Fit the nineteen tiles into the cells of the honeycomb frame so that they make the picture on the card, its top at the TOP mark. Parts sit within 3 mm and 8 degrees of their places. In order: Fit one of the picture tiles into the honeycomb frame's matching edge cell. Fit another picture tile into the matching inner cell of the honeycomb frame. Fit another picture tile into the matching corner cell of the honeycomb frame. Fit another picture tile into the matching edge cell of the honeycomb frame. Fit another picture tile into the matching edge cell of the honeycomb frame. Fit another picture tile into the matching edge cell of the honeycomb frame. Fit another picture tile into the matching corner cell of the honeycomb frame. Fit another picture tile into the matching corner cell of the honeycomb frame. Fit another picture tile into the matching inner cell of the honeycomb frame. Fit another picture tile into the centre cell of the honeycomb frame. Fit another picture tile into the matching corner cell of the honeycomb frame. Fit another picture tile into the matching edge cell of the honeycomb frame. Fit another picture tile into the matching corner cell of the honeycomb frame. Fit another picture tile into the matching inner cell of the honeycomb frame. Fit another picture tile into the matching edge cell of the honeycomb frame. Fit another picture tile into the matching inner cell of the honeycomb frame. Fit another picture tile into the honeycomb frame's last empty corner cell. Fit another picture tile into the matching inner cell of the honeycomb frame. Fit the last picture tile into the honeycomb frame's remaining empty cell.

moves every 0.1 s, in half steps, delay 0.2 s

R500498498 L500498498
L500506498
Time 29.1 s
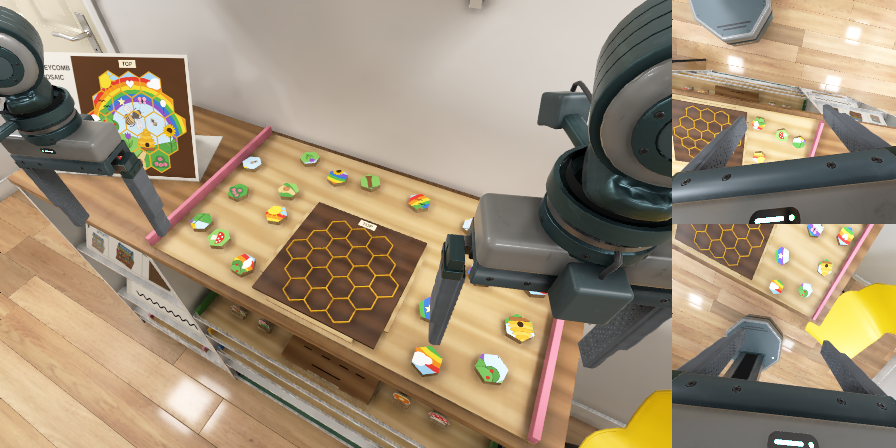C549 R543589288500600500598500482128e613536243 L418606344500600500402500517128e348551297

L500518498
L498544498
L498572498
L498594498
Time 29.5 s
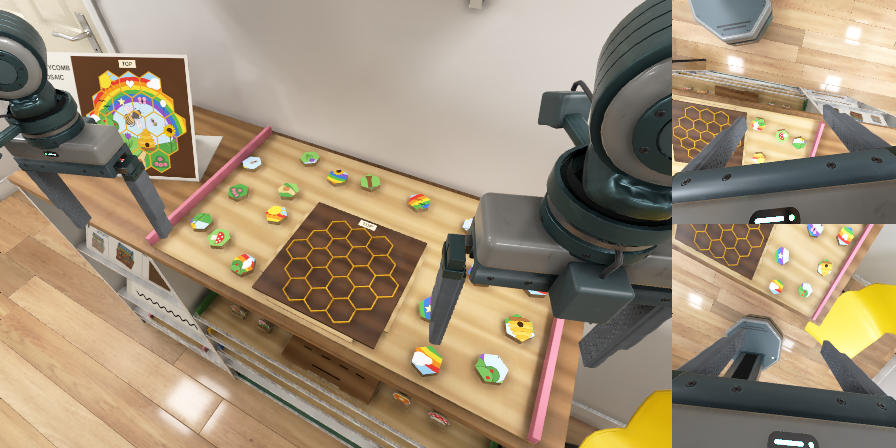C549 R543589288500600500598500482128e613536243 L419609344500600500402500517128e348553298

L500604498
L500592498
L499570496
L499540496
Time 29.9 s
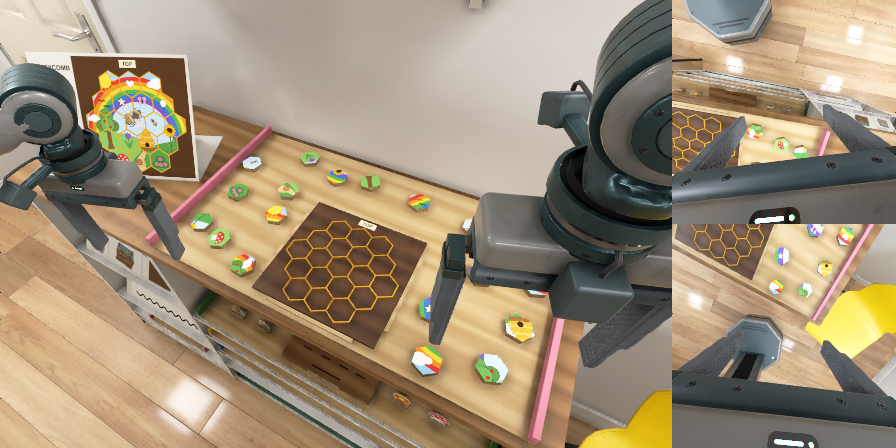C549 R543589288500600500598500482128e613536243 L418626344500600499402500517128e347561298

hold
L500504498
hold
hold
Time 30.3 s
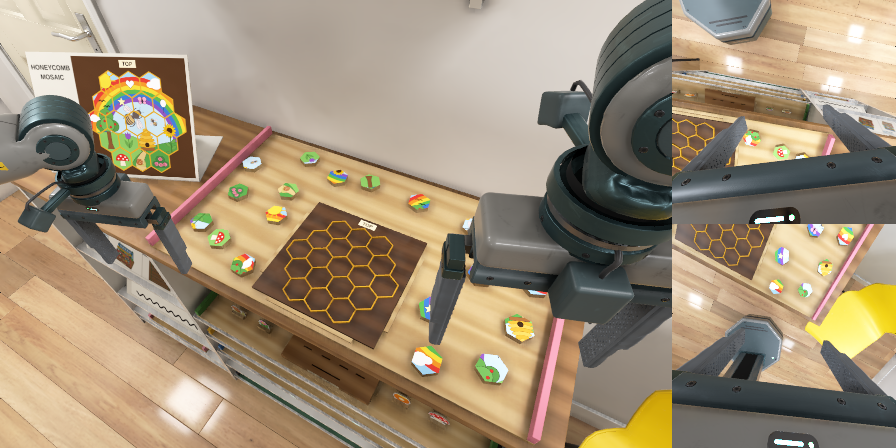C549 R543589288500600500598500482128e613536243 L418631344500600500402500517128e347564298

hold
hold
L501496496
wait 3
B501501499
B505505496
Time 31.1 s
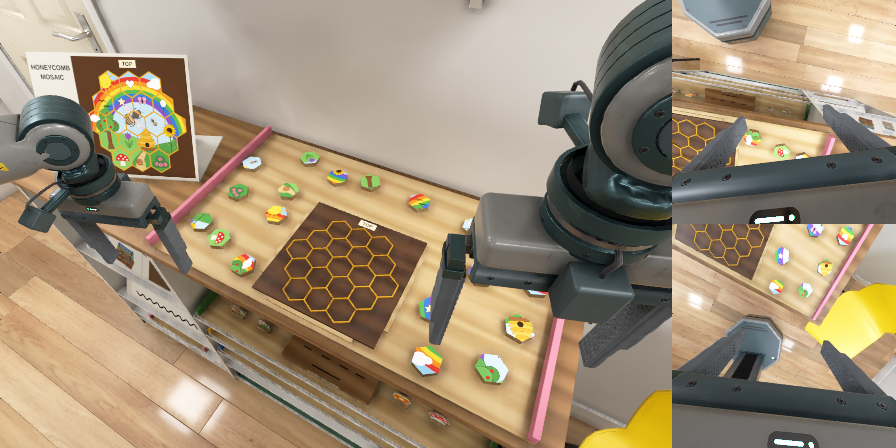C549 R543589288500600500598500482128e613536243 L419631344500600500402500517128e347564298

L498498498 B513511489
B523519481
B532526474
B540531468
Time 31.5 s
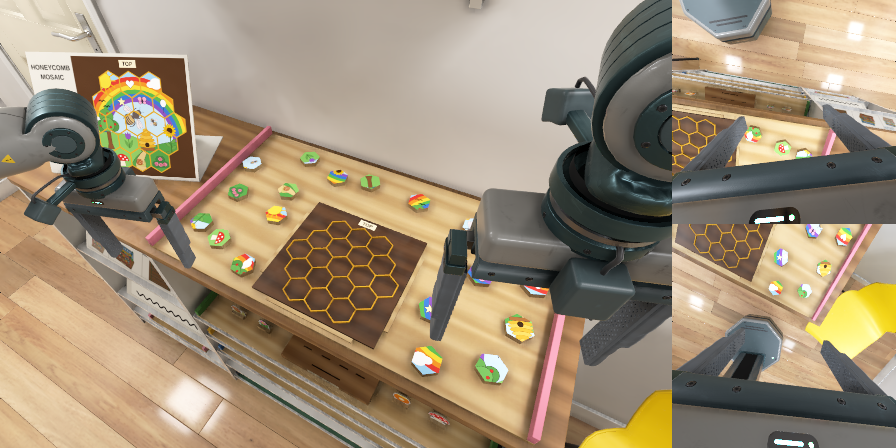C549 R543588290500600500598500479128e612536244 L421630350500600500402500521128e347564308

B545535463
B549539460
R499498494 B551541459
B551540458
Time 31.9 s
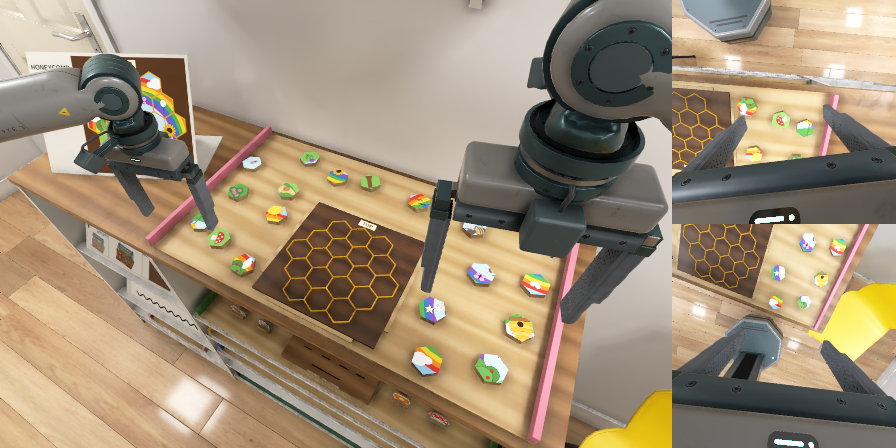C549 R543589304500600500595500469128e606536250 L428631377500600500405500531128e350564341

B549539459
B546536462
B541533467
B534527472
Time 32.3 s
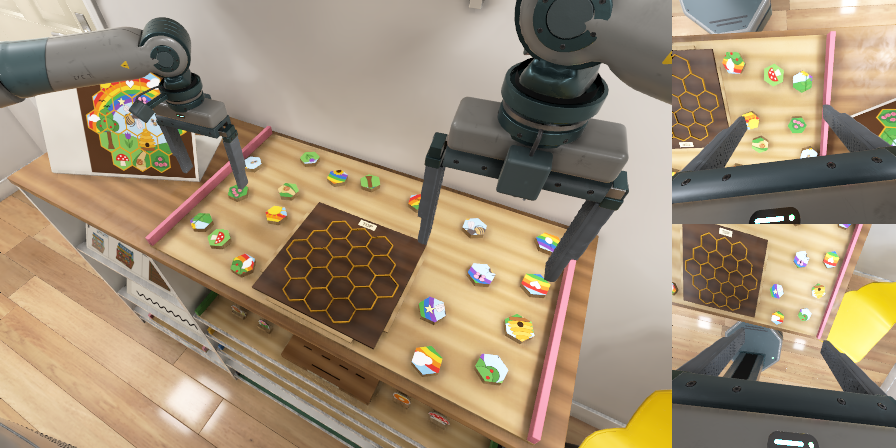C549 R544589318500600500591500458128e601536256 L439631404500600500409500542128e358564378

B526521478
B517514485
B508507493
hold
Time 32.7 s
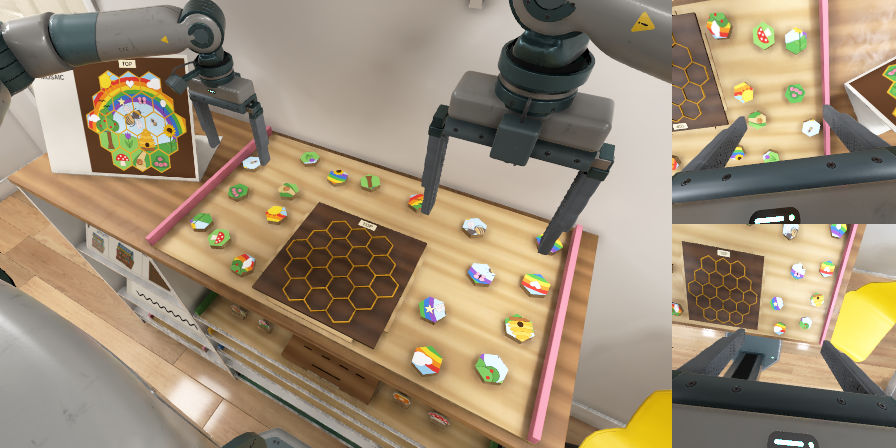C549 R546589326500600499587500452128e599536260 L447631419500600499412500548128e364564398

hold
hold
hold
hold
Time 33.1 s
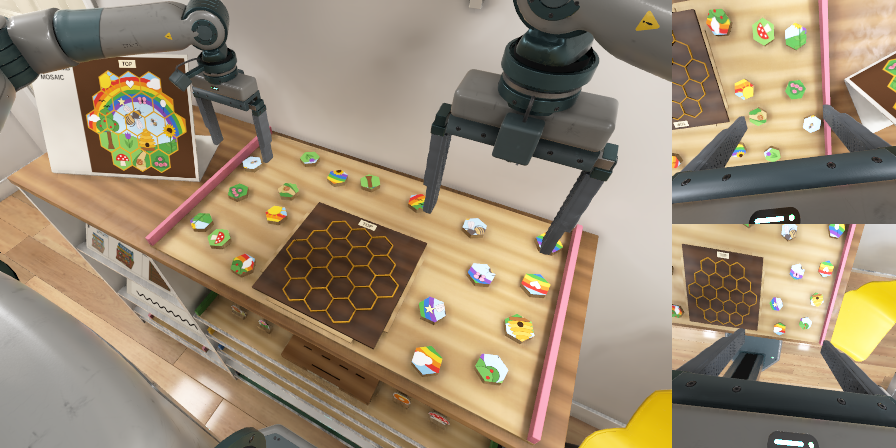C549 R546589324500600500587500451128e599536260 L447631418500600500413500549128e364564399

hold
hold
hold
R498508498500502500460 L511502498500498500460
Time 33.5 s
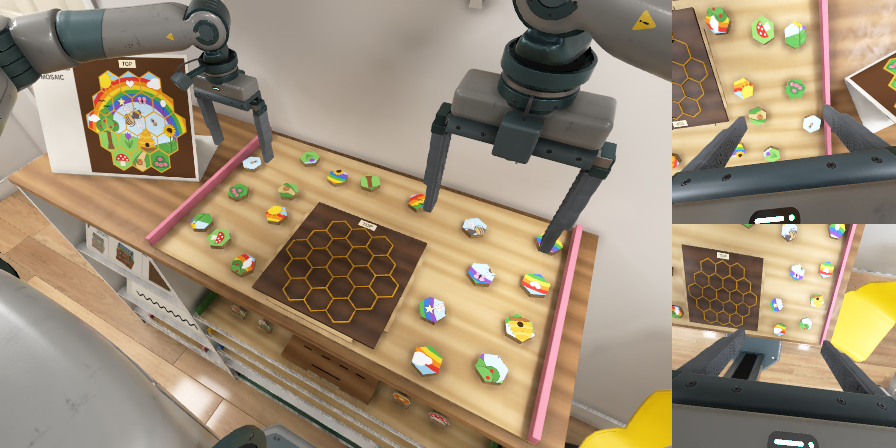C549 R546589326500600500587500451128e599536260 L447631419500600500413500549128e365564399

R498524502500506500460 L527508500500494500460
R496550507500512500460 L553518502500488500460
R495576511500518500460 L580526502500482500467
R495600513500522500468e507544522 L606536502500476500500
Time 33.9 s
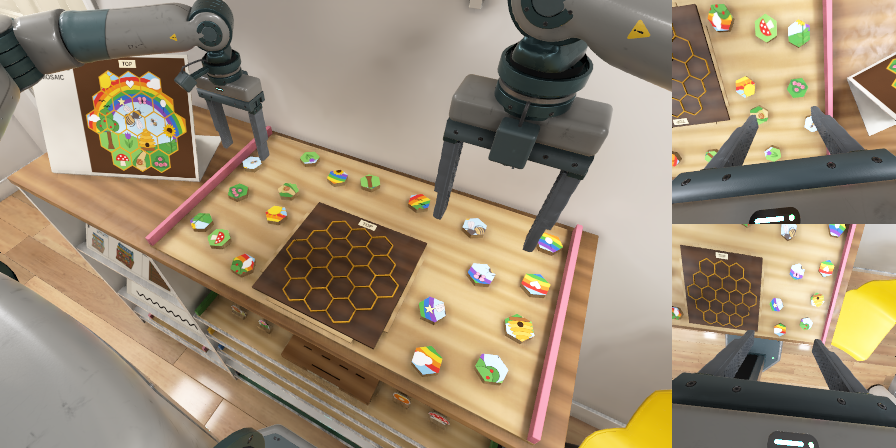C549 R546591326500600500586500450088e599537260 L450632419500600500412500547088e366564399

R495618515502526500500e507550522 L627544502502472500500
R493626515502528500500e506556526 L637546502502470498500
R492630517502530500500e506562530 L639548503502468498500
R490630516502530500500e506566530 L639548503502468498500
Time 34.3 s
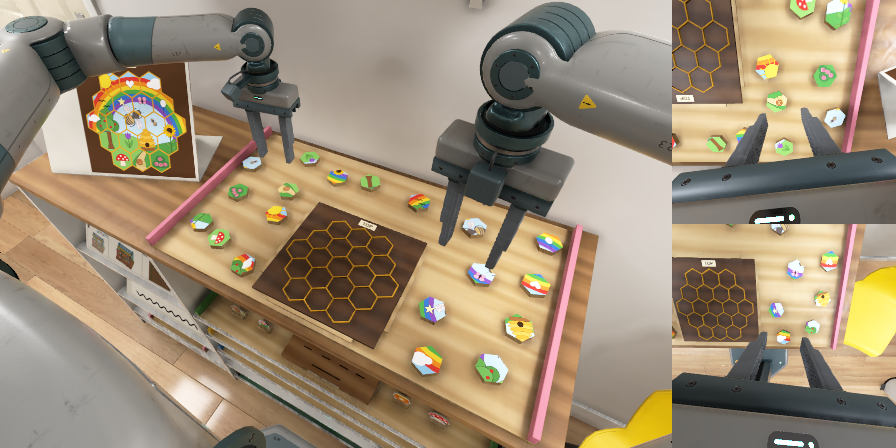C549 R545611329500600499577500437056e600545265 L471640420499600499405500532057e388568403

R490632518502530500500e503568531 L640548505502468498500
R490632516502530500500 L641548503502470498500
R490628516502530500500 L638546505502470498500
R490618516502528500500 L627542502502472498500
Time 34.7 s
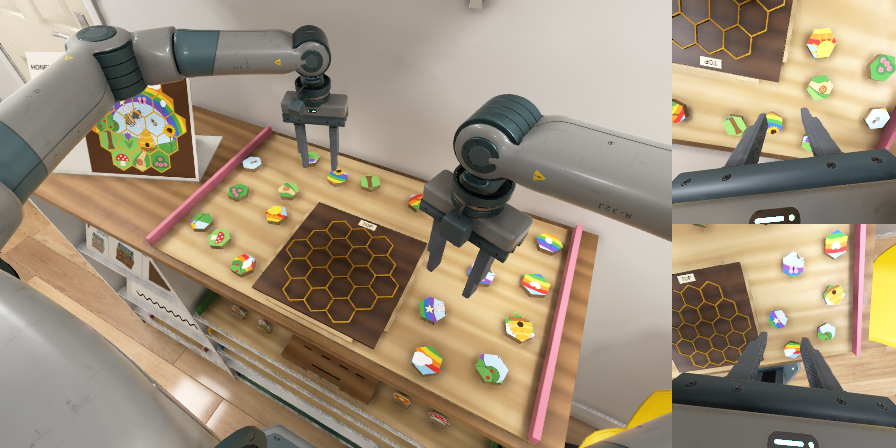C549 R544634332500600499565500424056e601557270 L495648421499600499401499513057e412573402

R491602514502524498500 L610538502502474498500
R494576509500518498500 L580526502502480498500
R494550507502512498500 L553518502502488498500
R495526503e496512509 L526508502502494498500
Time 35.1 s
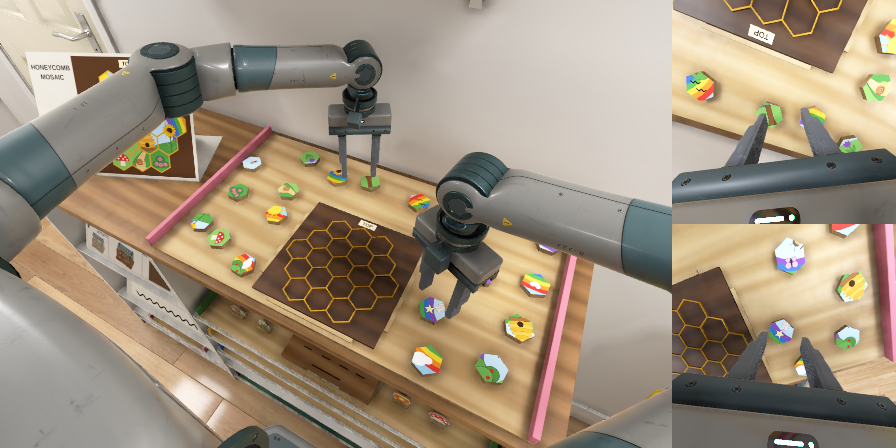C549 R543653335500600500553500415056e600568275 L515655422499600499400499498057e434577395

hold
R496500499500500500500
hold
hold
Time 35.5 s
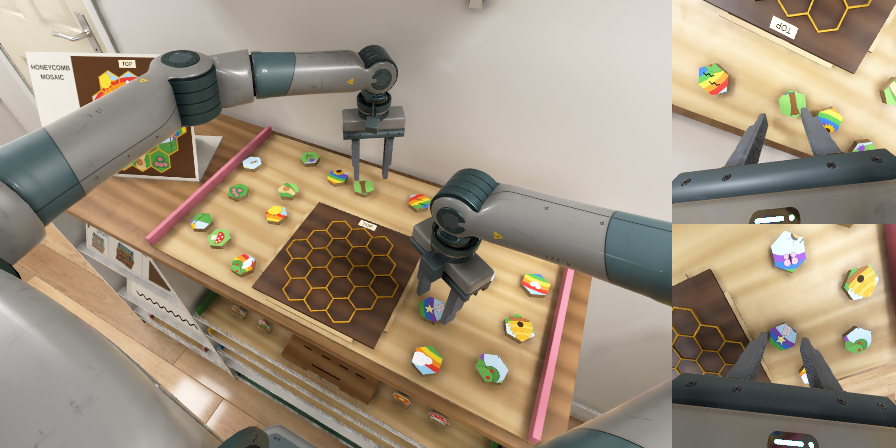C549 R543656335500600500551500414056e600569276 L519656422499600500400499495057e439578394

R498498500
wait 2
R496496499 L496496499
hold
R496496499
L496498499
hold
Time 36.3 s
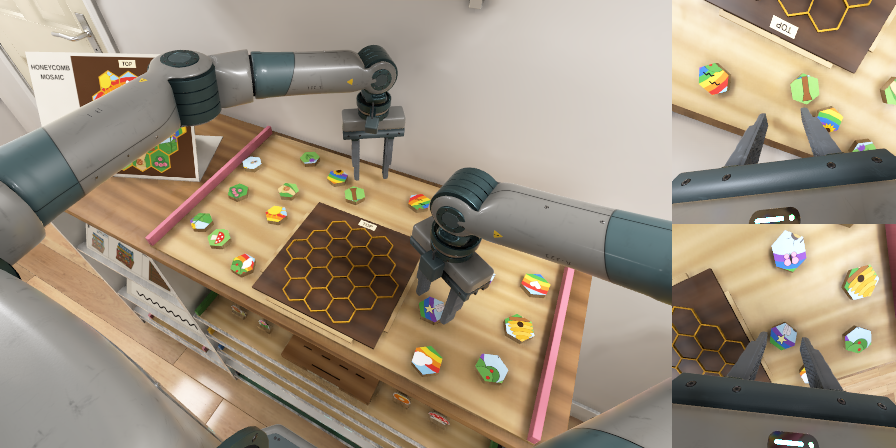C549 R542656335500600500551500414056e600569276 L518656422499600500400499496057e438578394

hold
L488498491500498498500
L478498481
L459500462500496500500
L447500451498496500500
L449504452498496500500
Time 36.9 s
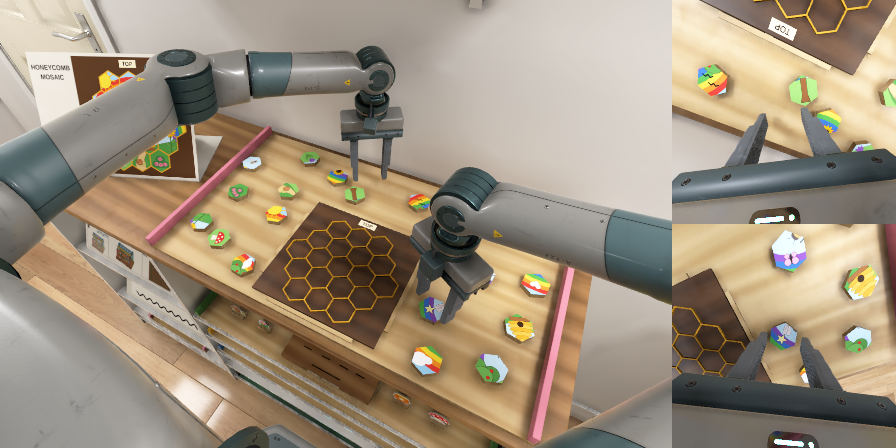C549 R542656335500600500551500414056e600569276 L517656420500600501400500495057e434578396

L459508462498496500500
L475516476
L487522487
L495524495
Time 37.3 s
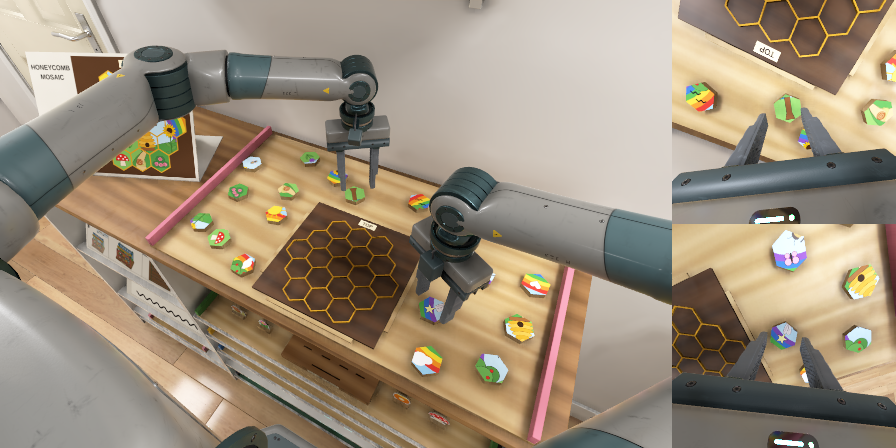C549 R542656335500600500551500414056e600569276 L509657413500600501400500492057e425579399

L497520497
L498512498
hold
L498500500
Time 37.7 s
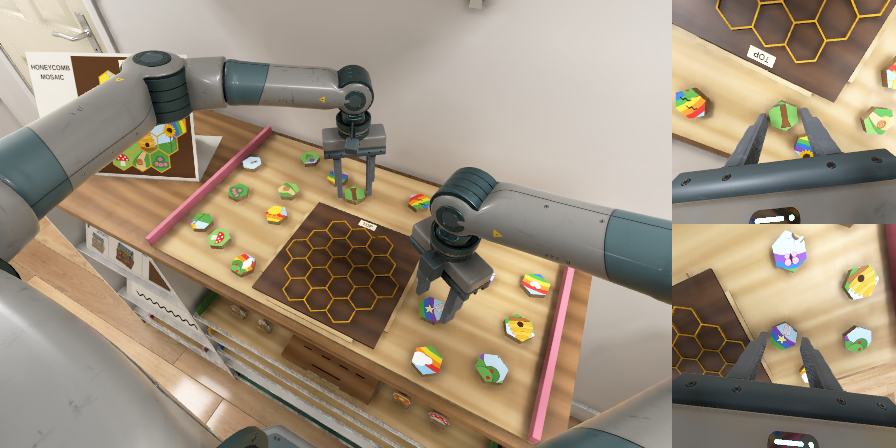C549 R542656335500600500551500414056e600569276 L508661412500600500400500492057e425581398

hold
hold
L498498498500500500478
hold
hold
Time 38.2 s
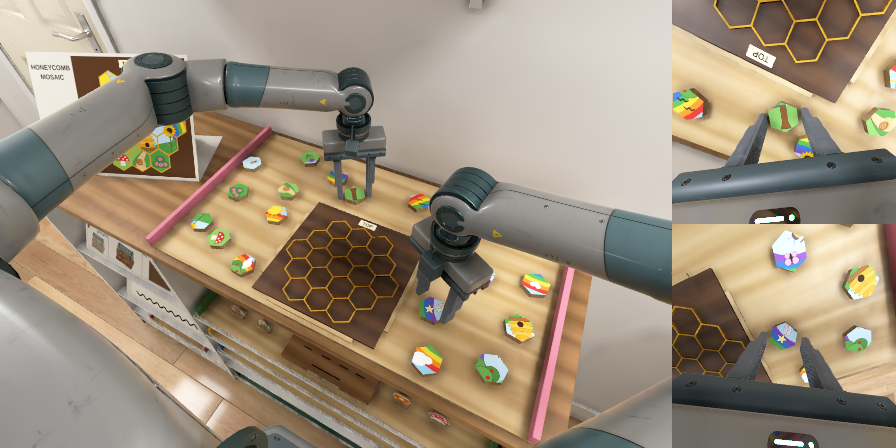C549 R542656335500600500551500414056e600569276 L508662412500600500400500492057e425581398

hold
L496490499
L497478497500498498500
L492464492500488498500
L486456480500474500500
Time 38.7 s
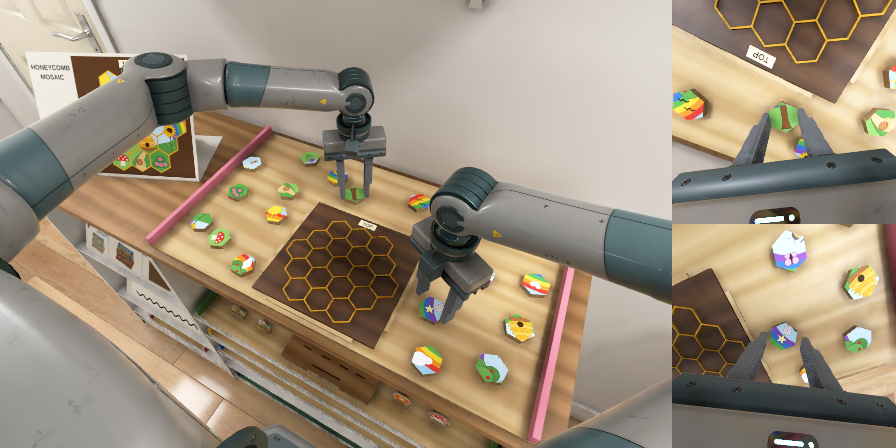C549 R542656335500600500551500414056e600569276 L508661412500600500400500492045e425581398

L477458466500452500500
L469468448500430500500
L462480434498410500500e463486510
L455490426498398500500e465494509
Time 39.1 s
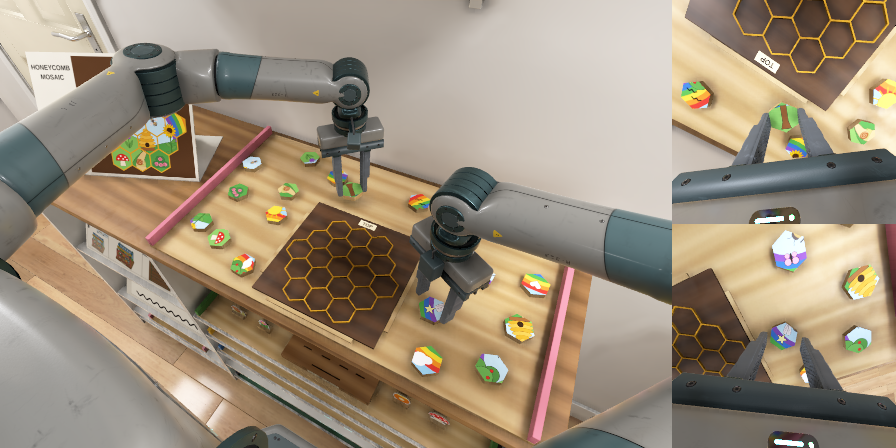C549 R542656335500600500551500414056e600569276 L506654407501600501405501468045e420577400

L452496421498392502500e461498508
L452498421498390502500
L453500420498390500500
L451500419498388500500
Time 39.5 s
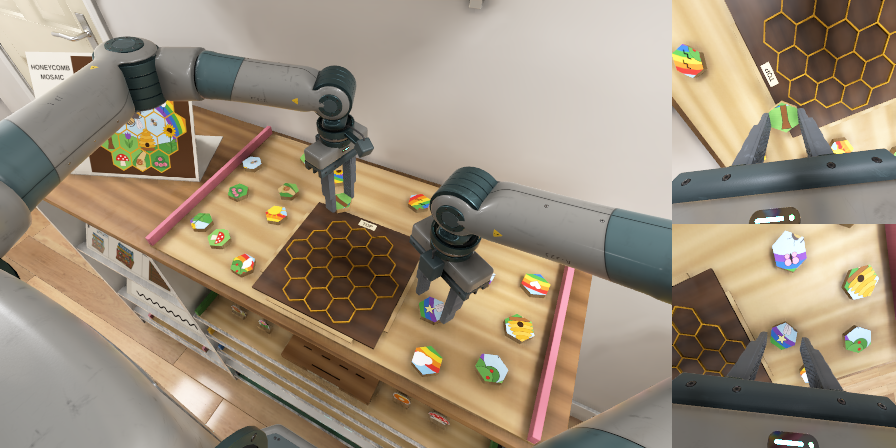C549 R542656335500600500551500414056e600568276 L499653396501600501435501424045e415575401

L451498417498386500500
L449498417498384502500
L451498417498384502500
L451500419498386502500e481512502
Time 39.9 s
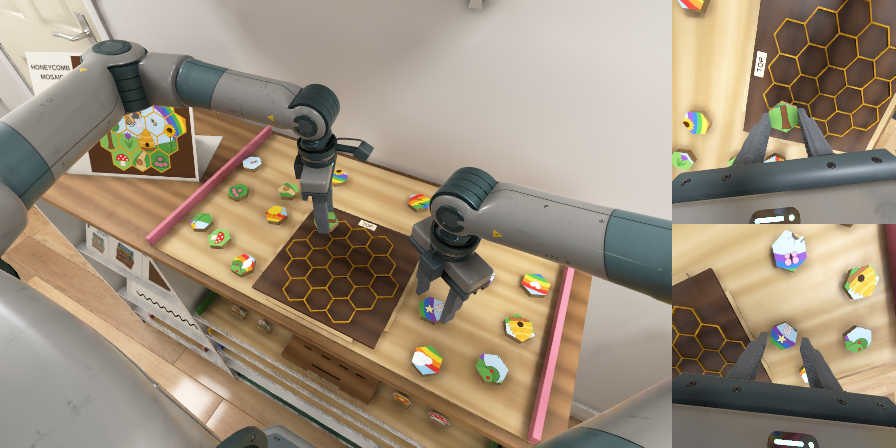C549 R542656335500600500551500414056e600569276 L491653383501600501495501400045e409577402

L451504419498386500500
L454508424498394500500
L460512432500406500500
L468514450500428502500
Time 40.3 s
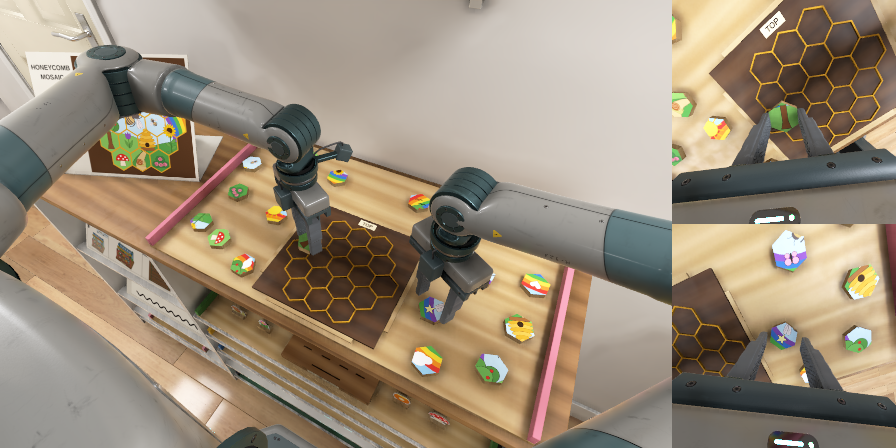C549 R542656335500600500551500414056e600569276 L482654367501600500564500423045e405580402

L477512464500450502500
L488508479498472502500
hold
L497500497
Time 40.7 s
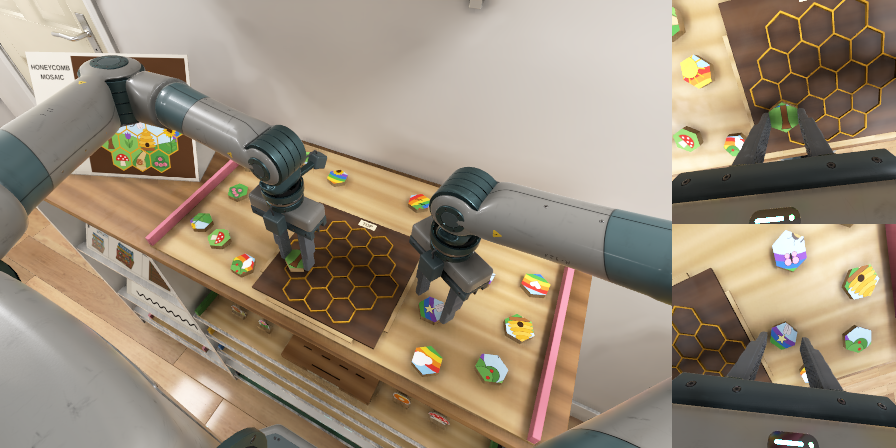C549 R542656335500600500551500414056e600569276 L478656361500600500586500449045e405583402

hold
hold
hold
R498508500 L498506498
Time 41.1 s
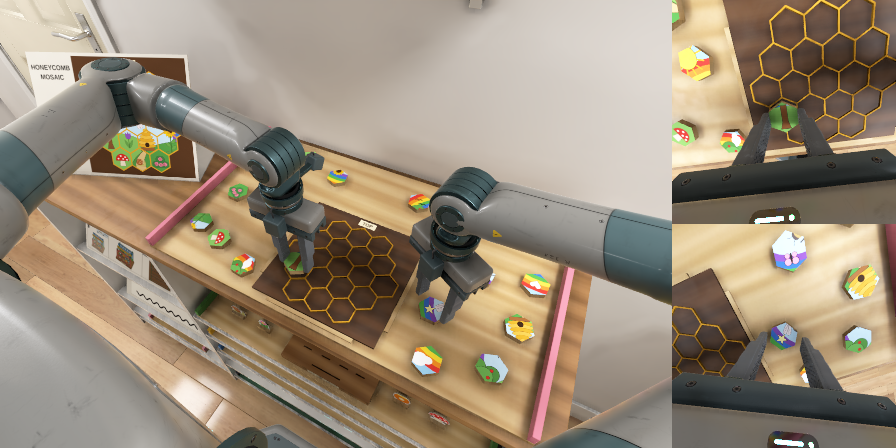C549 R542656335500600500551500414056e600569276 L478656360500600499587500451045e404584402

R498516502 L498512498502500498500
R498524502 L500518498
R498522502 L500516500
R498520500 L498514500
R498514500 L498510500
